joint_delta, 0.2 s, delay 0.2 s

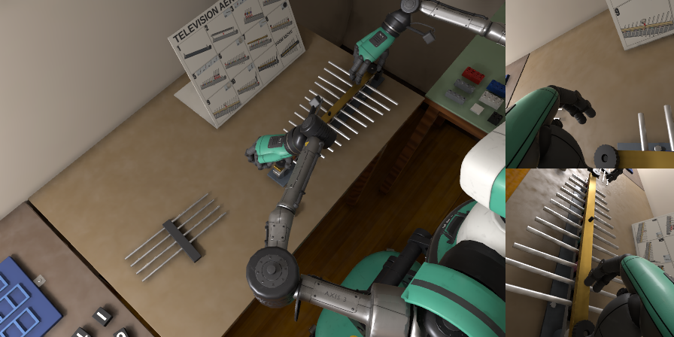R joints 95 70 -87 79 123 -72 -70, 533 -358 886, 0 0 -100, 29 96 0, 69, tips 15 1 124, 23 84 126, 6 84 125, -10 40 66, -21 39 60. L joints 92 28 -85 101 46 -98 96, 557 60 887, 0 0 -100, -89 -45 0, 68, tips 14 -1 124, 24 -84 125, 6 -84 125, -10 -41 66, -22 -39 60. Torso joints 195. Base. Camera 231 502 1835, 32 -37 -87, -75 -66 0

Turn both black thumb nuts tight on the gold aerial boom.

R511473481482507511502484t500517500i501500500m500499500l500500500 L507487491456501524484484t502483500i500500500m500500500r500500499l500500500 T501 B500501501
